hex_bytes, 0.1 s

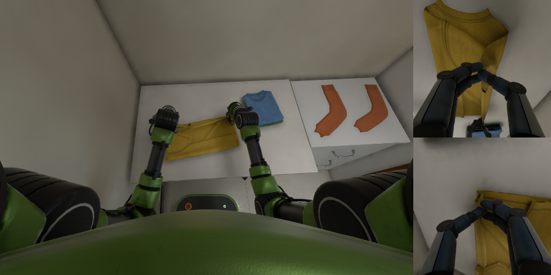R 129 826 485, -7 95 29, 31 30 -90, 0, tips 0 -3 140, 12 6 144, -12 7 144. L -161 763 392, -2 100 8, -21 -8 97, 0, tips 0 1 139, 12 -7 144, -12 -6 144. Base. Camera 1657, 0 91 40, 100 0 0

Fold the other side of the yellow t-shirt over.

7FB82480E850801809FFF80080080080080080080080080080078A8617F48027F5FFF800800800800800800800800800800800800
